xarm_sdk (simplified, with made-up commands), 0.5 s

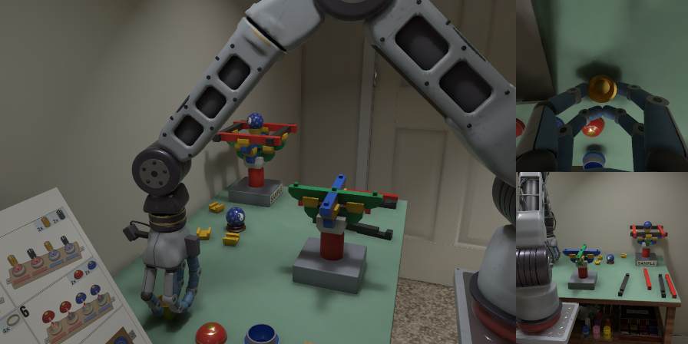R 862 144 815, 0 0 -100, 0 -100 0, 34, tips 18 -25 146, 18 25 146, -18 7 141, -18 -6 141. Base. Camera 494 672 1263, 35 -88 -32, -93 -36 -2
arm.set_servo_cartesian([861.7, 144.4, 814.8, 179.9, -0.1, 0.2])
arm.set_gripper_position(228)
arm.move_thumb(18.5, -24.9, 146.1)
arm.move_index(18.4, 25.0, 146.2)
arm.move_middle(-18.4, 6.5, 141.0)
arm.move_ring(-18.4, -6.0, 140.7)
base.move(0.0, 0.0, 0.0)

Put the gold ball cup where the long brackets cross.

arm.set_servo_cartesian([825.9, 108.9, 884.4, 179.9, -0.1, 0.2])
arm.set_gripper_position(127)
arm.move_thumb(18.5, -7.0, 140.3)
arm.move_index(18.4, 0.2, 137.5)
arm.move_middle(-18.4, 2.0, 139.2)
arm.move_ring(-18.4, -1.9, 139.0)
base.move(0.1, 0.0, 0.0)
